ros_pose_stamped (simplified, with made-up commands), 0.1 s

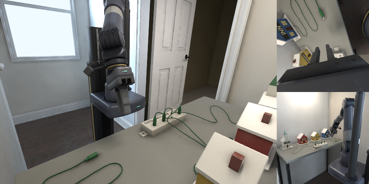R 477 -219 116, 45 -8 -89, -87 17 -45, 23. Base. Camera 797 -436 309, -73 61 -33, 63 77 3
pose: {position: {x: 0.4767, y: -0.2189, z: 0.1155}, orientation: {x: -0.617, y: 0.751, z: -0.178, w: 0.151}}
gripper: {position: 0.0233}
base: {forward: 0.0000, left: 0.0000, turn_left: 0.000}

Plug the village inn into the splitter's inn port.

pose: {position: {x: 0.4804, y: -0.2651, z: 0.1017}, orientation: {x: -0.627, y: 0.761, z: -0.054, w: 0.162}}
base: {forward: -0.0001, left: 0.0000, turn_left: 0.000}
